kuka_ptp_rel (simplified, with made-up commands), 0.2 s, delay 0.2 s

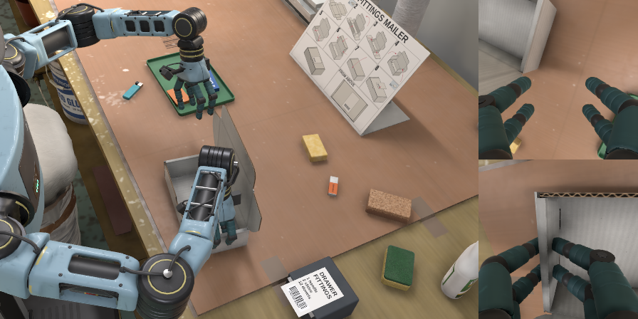R joints 80 28 -87 92 76 -98 -30, 484 -120 48, 2 -19 -98, -6 98 -19, 2, tips 19 -20 130, 19 -1 128, -19 -2 128, -19 -20 130. L joints 70 53 -58 93 94 -94 -28, 507 221 140, 1 -33 -94, -40 86 -31, 60, tips 19 38 131, 19 -38 131, -19 -38 131, -19 38 131. Torso joints 638. Base. Camera 270 -739 1061, 24 62 -75, 96 -28 8

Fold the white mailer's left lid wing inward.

R: PTP_REL {A1 0.06, A2 0.02, A3 0.04, A4 0.10, A5 0.05, A6 -0.09, A7 0.06}
R: GRIP(0.0)
L: PTP_REL {A1 2.00, A2 -4.94, A3 -1.50, A4 -6.89, A5 2.04, A6 2.37, A7 2.45}
L: GRIP(61.2)
